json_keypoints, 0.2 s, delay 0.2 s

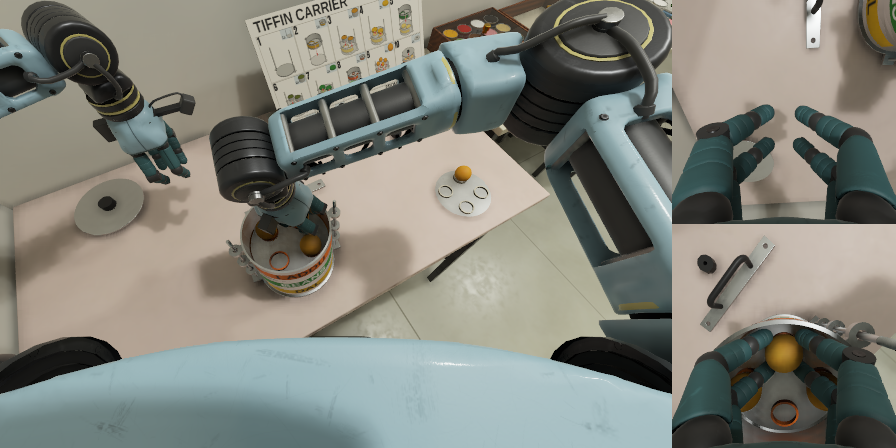R 358 70 132, 24 -10 -97, -36 -93 0, 20, tips 19 -18 131, 19 18 130, -19 17 131, -19 -17 131. L 443 301 160, 0 0 -100, -91 -40 0, 18, tips 18 18 131, 19 -17 131, -19 -17 131, -19 17 131. Base. Head 0 63. Camera 117 2 575, 45 0 -89, 0 -100 0
{"right": {"points": [328.9, 82.1, 248.2, 365.0, 89.1, 132.3, 350.7, 51.9, 132.5], "thumb": [18.9, -17.9, 130.5], "index": [18.6, 18.2, 130.4], "middle": [-18.6, 16.8, 130.6], "ring": [-18.6, -16.8, 130.7]}, "left": {"points": [443.4, 301.2, 280.2, 425.5, 293.3, 160.3, 460.4, 308.7, 160.1], "thumb": [18.1, 17.6, 130.7], "index": [18.6, -16.8, 131.5], "middle": [-18.6, -17.3, 130.7], "ring": [-18.6, 17.2, 130.7]}, "base": [0.0, 0.0, 0.000], "head": [0.000, 1.098]}

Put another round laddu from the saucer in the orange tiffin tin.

{"right": {"points": [329.6, 82.1, 246.6, 366.4, 91.4, 130.6, 350.5, 49.8, 130.8], "thumb": [18.9, -21.0, 130.6], "index": [18.6, 21.4, 130.4], "middle": [-18.6, 20.0, 130.7], "ring": [-18.6, -20.0, 130.8]}, "left": {"points": [443.5, 301.2, 280.1, 425.6, 293.4, 160.2, 460.3, 308.8, 160.1], "thumb": [18.0, 18.2, 130.0], "index": [18.6, -16.7, 131.5], "middle": [-18.6, -17.9, 130.7]}, "base": [0.1, 0.0, 0.000], "head": [-0.001, 1.095]}
